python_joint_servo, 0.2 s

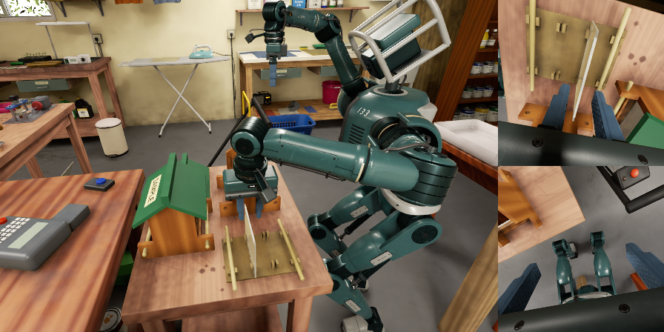R joints 152 14 -122 75 -31 99 -132, 409 -77 339, 0 0 -100, 0 -100 0, 110. L joints 134 67 -125 85 -68 93 -61, 457 425 144, 3 -14 -99, 97 24 0, 30. Torso joints 265. Base. Camera 412 920 560, 8 -86 -50, -100 -8 -2
right.servo_j([2.650, 0.244, -2.132, 1.306, -0.546, 1.725, -2.310])
right.gripper.move(0.110)
left.servo_j([2.332, 1.164, -2.182, 1.484, -1.178, 1.630, -1.072])
left.gripper.move(0.030)
torso.move(0.265)
base.move(0.000, 0.000, 0.000)

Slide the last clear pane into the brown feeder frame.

left.servo_j([2.323, 1.169, -2.183, 1.491, -1.183, 1.620, -1.071])
